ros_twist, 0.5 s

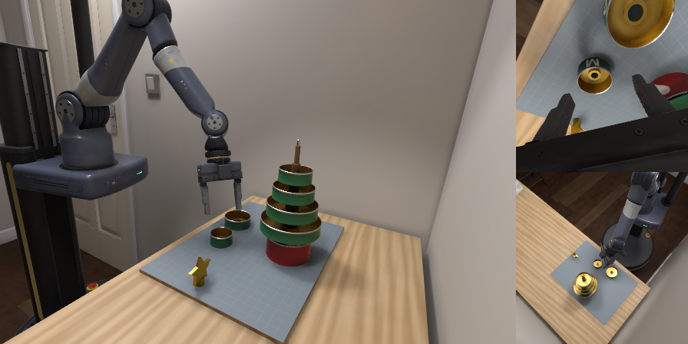R 548 -66 878, 21 -24 -95, 75 66 0, 77. Camera 780 -694 1177, -21 94 -28, 97 24 6

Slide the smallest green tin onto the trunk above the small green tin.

twist: {linear: {x: -0.028, y: 0.006, z: -0.039}, angular: {x: 0.01, y: 0.00, z: -0.12}}
gripper: {position: 0.077}
